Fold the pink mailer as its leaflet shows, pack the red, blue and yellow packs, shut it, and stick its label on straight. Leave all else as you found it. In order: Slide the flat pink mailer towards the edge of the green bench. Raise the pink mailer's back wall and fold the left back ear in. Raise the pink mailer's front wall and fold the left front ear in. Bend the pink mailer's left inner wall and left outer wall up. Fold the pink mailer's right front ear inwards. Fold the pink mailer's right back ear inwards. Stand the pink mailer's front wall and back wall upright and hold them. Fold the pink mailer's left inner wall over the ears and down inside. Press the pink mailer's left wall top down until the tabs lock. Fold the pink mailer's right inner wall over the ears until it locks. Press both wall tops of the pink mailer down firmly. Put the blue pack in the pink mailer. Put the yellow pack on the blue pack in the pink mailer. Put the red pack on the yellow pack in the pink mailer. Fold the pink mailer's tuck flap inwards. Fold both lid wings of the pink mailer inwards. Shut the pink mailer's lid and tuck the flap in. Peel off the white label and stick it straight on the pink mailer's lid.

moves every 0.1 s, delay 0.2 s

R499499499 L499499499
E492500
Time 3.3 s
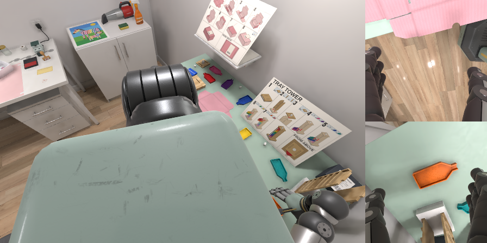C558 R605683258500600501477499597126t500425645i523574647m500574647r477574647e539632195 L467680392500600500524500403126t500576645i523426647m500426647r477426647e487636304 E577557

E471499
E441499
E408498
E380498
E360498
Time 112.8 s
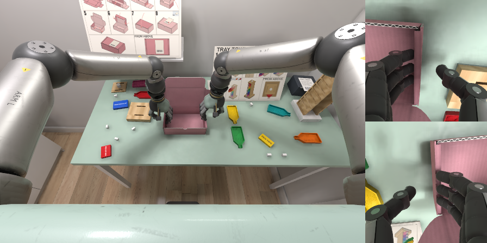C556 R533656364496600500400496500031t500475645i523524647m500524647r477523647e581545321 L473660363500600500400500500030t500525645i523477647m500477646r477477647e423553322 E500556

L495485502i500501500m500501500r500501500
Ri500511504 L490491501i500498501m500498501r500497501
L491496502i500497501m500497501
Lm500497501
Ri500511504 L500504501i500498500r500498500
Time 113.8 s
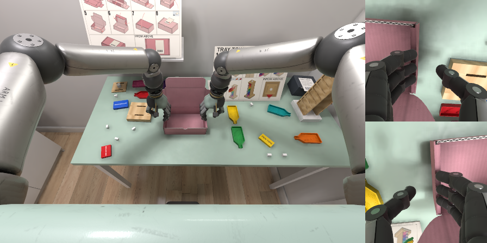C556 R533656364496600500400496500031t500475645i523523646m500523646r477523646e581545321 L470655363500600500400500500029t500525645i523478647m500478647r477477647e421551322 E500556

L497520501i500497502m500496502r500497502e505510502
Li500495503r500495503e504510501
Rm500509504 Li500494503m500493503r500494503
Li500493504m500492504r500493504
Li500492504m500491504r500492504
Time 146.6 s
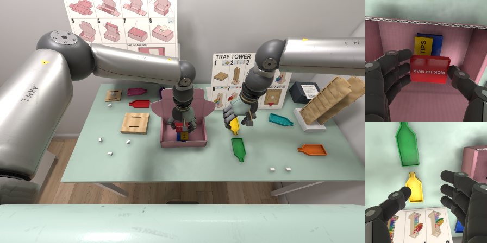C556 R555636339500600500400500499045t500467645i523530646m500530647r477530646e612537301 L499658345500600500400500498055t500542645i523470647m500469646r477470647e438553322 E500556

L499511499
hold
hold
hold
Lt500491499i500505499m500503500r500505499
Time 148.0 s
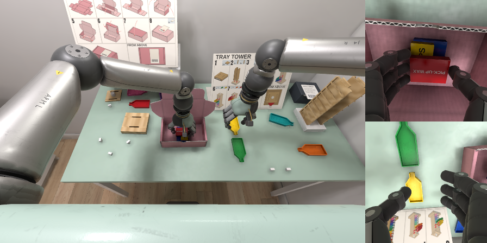C556 R555636339500600500400500499045t500467645i523530646m500530647r477530646e612537301 L499665345500600500400500498061t500545645i523467647m500466646r477467647e439557322 E500556

Lt500499500i500496500
Lt500497500
L499496499
L496478498t500496500
L490459497e485473500
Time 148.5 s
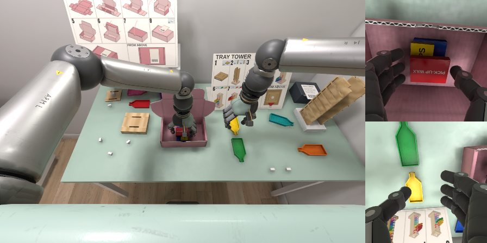C556 R555636339500600500400500499045t500467645i523530646m500530647r477530646e612537301 L499665345500600500400500498070t500547645i523459647m500459646r477459647e439557322 E500556

L478455495e476468498
L466462493
L456474492
L450483493
L448488493
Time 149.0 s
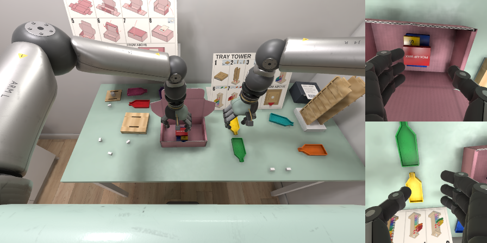C556 R555636339500600500400500499045t500467645i523530646m500530647r477530646e612537301 L488646343500600501400500498067t500543645i523459647m500459646r477459647e422542320 E500556

L448488492
L448488492e456490480
L448488492e457490477
L448488492e460492475
L452489493e464494475
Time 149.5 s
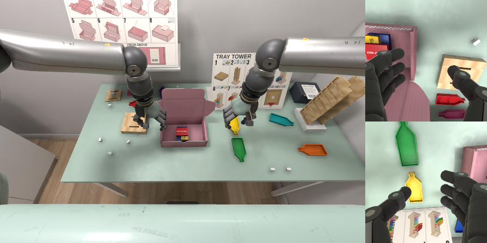C556 R555636339500600500400500499045t500467645i523530646m500530647r477530646e613537301 L460639339500600501400500498067t500543645i523459647m500459646r477459647e397537309 E500556

L470493495
L490497497
hold
hold
hold
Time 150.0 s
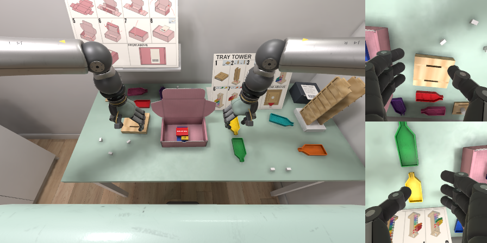C556 R555636339500600500400500499045t500467645i523530646m500530647r477530646e613537302 L444636337501600501400501498067t500543645i523459647m500459646r477459647e387536302 E500556

L500499499
hold
L500499500
hold
hold
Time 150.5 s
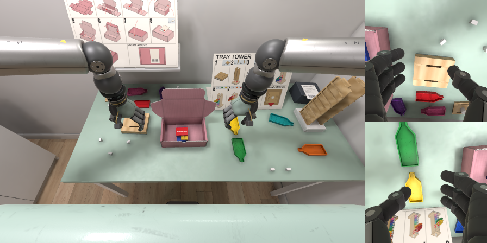C556 R555636339500600500400500499045t500467645i523530646m500530647r477530646e613537302 L444636337500600500400500498067t500543645i523459647m500459646r477459647e387536302 E500556

L500499499
hold
B496500500
B484499501
B469499501
B460499501
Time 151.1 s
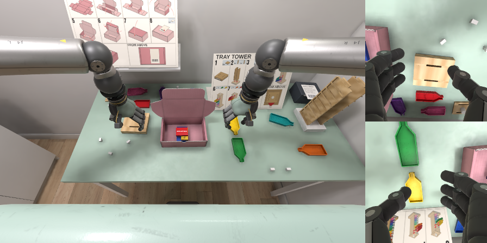C556 R555636339500600500400500499045t500467645i523530646m500530647r477530646e613537301 L444636337500600500400500498067t500543645i523459647m500459646r477459647e387536301 E500556

B463499501
L500498498500500500500 B476499501
hold
hold
hold
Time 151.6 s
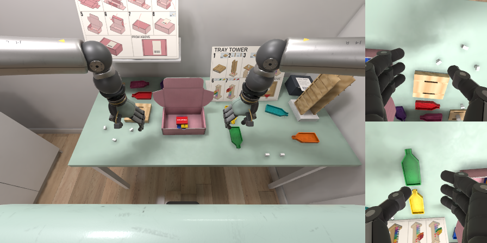C556 R555635341500600501400500499045t500467645i523530646m500530647r477530646e613537305 L444635338500600501400500498067t500543645i523459647m500459646r477459647e387536305 E500556

hold
hold
hold
hold
hold
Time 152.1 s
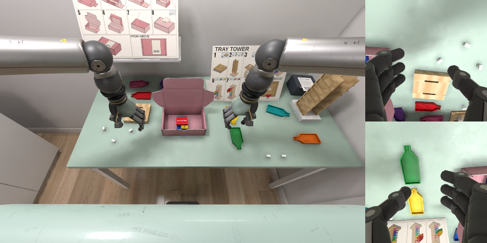C557 R555636339500600500400500499045t500467645i523530646m500530647r477530646e613537300 L444636336500600500400500498067t500543645i523459647m500459646r477459647e387535300 E500556

hold
hold
R489500503504488504500t500502500i500497500m500497500r500497500 L508486510503512497500t500497500i500503500m500503500r500503500
R479501508508476508500t500504500i500495500m500495500r500495500 L516473521507524493500t500493500i500507500m500507500r500507500
R476502510509471509500 L520468526508529492500t500490500i500510500m500510500r500510500
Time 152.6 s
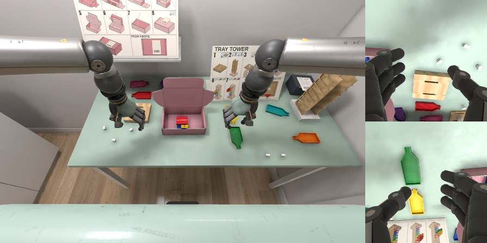C556 R555636339499600501400499497045t500467645i523530646m500530647r477530646e613537301 L445636337500600500400500500067t500543645i523459647m500459646r477459647e387535301 E500556

R475503512509471509500t500504500i500495500m500495500r500495500 L520470527508529492500t500488500i500511500m500512500r500511500
R475505512509472509500t500504500i500496500r500496500e501506500 L520469529508529492500t500488500i500512500m500512500r500512500e504489500
R475506509509472509500t500504500 L519470528508529492500t500493500i500506500m500505500r500506500e506488501
R475507505510471510500t500502500i500499500r500499500 L521471528508529492500t500495500i500505500m500505500r500506500e508490503
R475509502510471510500t500505499i500498500m500497500r500497500 L523474528508530492500t500498500i500501500m500501500r500502500e511493506
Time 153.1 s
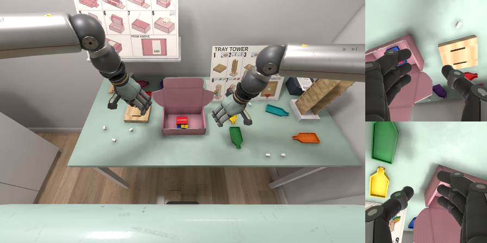C556 R541638346479597511417488446034t500472645i523524646m500524646r477524646e614541301 L456619353518598510415510552040t500531645i523472647m500473646r477472647e388528300 E500556

R475511499509471509500t500502500i500500501m500499500r500500501 L527481528508529492500t500495499i500503499m500503500r500503499e517497511
R474511498509471509500t500502500i500499500m500499500r500499500 L530488530509529492500t500497500i500501500m500501500r500501500e522500515
R474512498509471510500t500500501i500501500m500501500r500501500 L532493530508529492500t500496499i500503499m500502500r500503499e527502518
R475512498509471510500 L533494530508529492500t500499500i500501500m500500501r500501500
R475513497509471509500 L533494530508529491500m500500501r500499500
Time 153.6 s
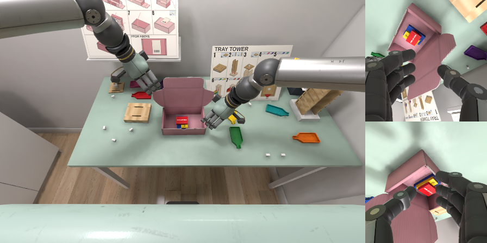C556 R528643347459591510455489411029t500476644i523523647m500522646r477523647e614546302 L468609368535593510452509587033t500526645i523476646m500476646r477476647e394526305 E500556

R476512497509473509500 L532493528508527492500i500499500m500499500r500499500
R485507498506484506500 L519495517506517495500m500500499
R495501498502494502500
Ri500499500
L499498497
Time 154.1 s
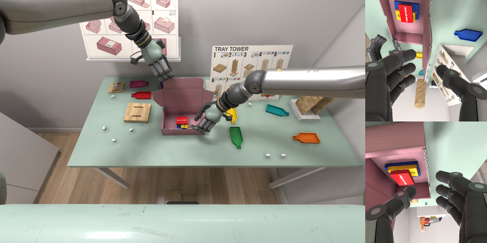C556 R515649346443582499501500400030t500475645i523523647m500523646r477523647e609552305 L484606382550587500499500600032t500525645i523476646m500476647r477476646e411527313 E500556

hold
hold
R500500500 L500501499
L500501498
L500500498
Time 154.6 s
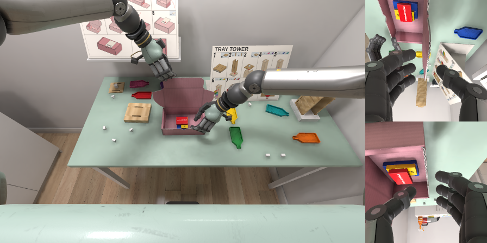C556 R515649346443582499502500400030t500475645i523523646m500523646r477523647e609552305 L484606383550587501498500600032t500525645i523476646m500476646r477476646e412528314 E500556

hold
hold
hold
R497508498t500503500i500497500m500497500r500497500 L504507499t500497500i500503500m500503500r500503500
R493518497t500504499i500499500m500499500r500498500 L507514499t500498500i500501500m500501500r500501500
R492522498t500502500r500499500 L509516499t500495499i500503500m500502500r500503500
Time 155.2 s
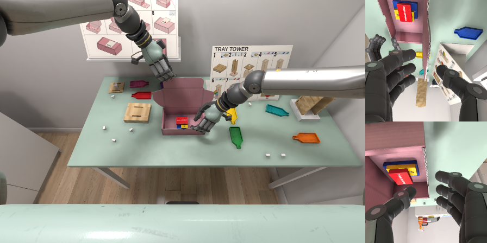C556 R515649346443582499502500400030t500475645i523523646m500523646r477523647e609553306 L485606383550587501498500600032t500525645i523476646m500476646r477476646e412528314 E500556

R493523499t500502500i500499500m500499500r500499500 L509515499500500500500t500499500
R494523498t500505498i500497499m500497499r500497499e488512507 L509516498t500498500i500501500r500501500
R494521498t500501500i500500501m500499500r500499500 L509514498t500495498i500503499m500503499r500503499
R496512499i500499500m500499500 L505508498t500501500i500499500m500499500r500499500
R498503499t500498501 L501501499t500501501i500500501m500501501r500500501
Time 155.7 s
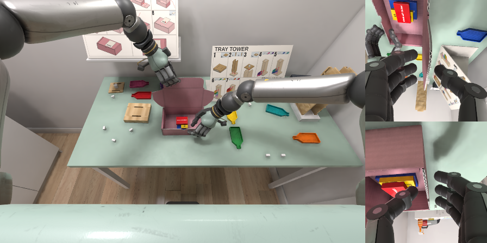C556 R511661345443582498502500400023t500480644i523520646m500520646r477520646e603559309 L490615382550587501498500600026t500522644i523479646m500478646r477479646e416533316 E500556

Lm500500501r500499501
hold
Li500501500
hold
R500499499 L499499498
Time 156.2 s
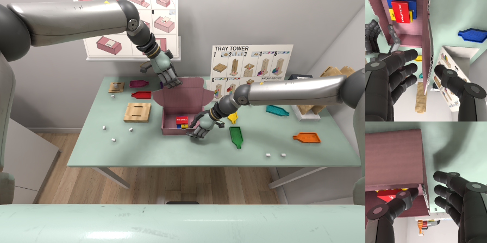C556 R510663345443582499502500400024t500479645i523520646m500520646r477520647e603560309 L491616383550587501498500600026t500522645i523479647m500479647r477479647e416534316 E500556

L499498498
hold
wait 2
Rt500504500i500497500m500497500r500497500 Lt500496500i500504500m500504500r500504500
Rt500505500i500495500m500496500r500495500 Lt500495500i500506500m500505500r500506500
Rt500505500m500496500 Lt500494500m500505500
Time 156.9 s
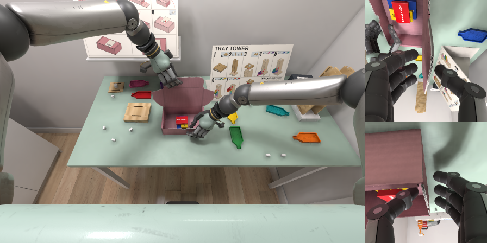C556 R510663345443582499502500400024t500479645i523520646m500520646r477520647e603560309 L491616382550587501498500600026t500522645i523479647m500479647r477479647e416534316 E500556

Rt500505500i500495500m500496500r500495500 Lt500495500i500506500m500505500r500506500
Rt500505500i500495500m500496500r500495500 Lt500495500i500506500m500505500r500506500
Rt500505500i500495500m500496500r500495500 Lt500495500i500506500m500505500r500506500
Rt500505500i500495500m500496500r500495500 Lt500495500i500506500m500505500r500506500
Rt500505500i500495500m500496500r500495500 Lt500495500i500506500m500505500r500506500
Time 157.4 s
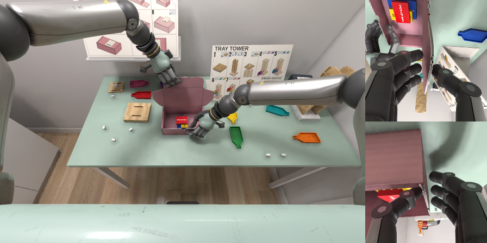C556 R510663345443582499502500400010t500486645i523512647m500514646r477513647e603560309 L491616382550587501498500600010t500515645i523488647m500487647r477488647e416534316 E500556

Rt500505500i500495500m500496500r500495500 Lt500495500i500506500m500505500r500506500
Rt500505500i500495500m500495500r500495500 Lt500497500m500506500
Rt500501500i500499500m500495500r500499500 Lt500496498i500504498m500502499r500502499
Rm500495500 Lt500489494i500508496m500504497r500505497
Rt500505498i500497499m500499500r500496499 Lt500481490i500511494m500507496r500509495
